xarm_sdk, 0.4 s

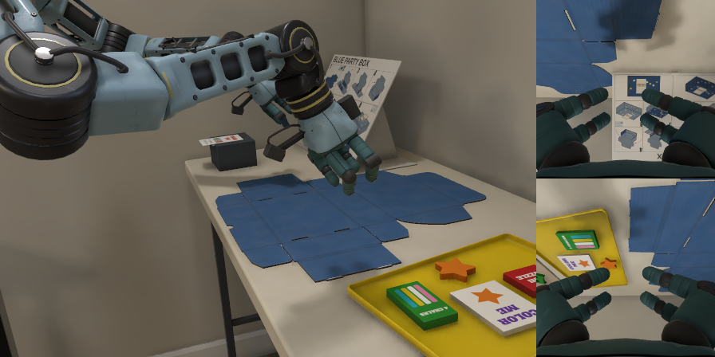R 547 -291 147, 42 0 -91, 0 100 0, 35, tips 19 -25 110, 19 26 111, -19 26 111, -19 -26 111. L 617 213 149, 59 0 -81, 0 100 0, 36, tips 19 25 111, 19 -27 112, -19 -27 112, -19 27 112. Base. Camera 251 -933 389, 24 92 -30, 96 -27 -9
right.set_servo_cartesian([546.9, -291.4, 147.0, -179.9, 24.9, -180.0])
right.set_gripper_position(267)
right.move_thumb(18.6, -24.8, 109.7)
right.move_index(18.6, 26.4, 111.3)
right.move_middle(-18.6, 26.4, 111.3)
right.move_ring(-18.6, -26.2, 111.0)
left.set_servo_cartesian([617.4, 213.1, 148.7, -179.8, 36.0, -179.8])
left.set_gripper_position(277)
left.move_thumb(18.6, 25.3, 110.6)
left.move_index(18.6, -27.3, 112.3)
left.move_middle(-18.6, -27.3, 112.3)
left.move_ring(-18.6, 26.8, 111.9)
base.move(0.0, 0.0, 0.0)

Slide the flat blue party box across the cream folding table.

right.set_servo_cartesian([651.0, -236.5, 146.2, -179.7, 35.8, -179.8])
right.set_gripper_position(193)
right.move_thumb(18.6, -20.8, 108.7)
right.move_index(18.6, 19.8, 108.7)
right.move_middle(-18.6, 19.8, 108.7)
right.move_ring(-18.6, -20.8, 108.9)
left.set_servo_cartesian([653.6, 223.6, 145.6, -179.9, 36.0, -179.9])
left.set_gripper_position(200)
left.move_thumb(18.6, 20.5, 109.5)
left.move_index(18.6, -22.2, 109.4)
left.move_middle(-18.6, -22.2, 109.4)
left.move_ring(-18.6, 21.1, 108.9)
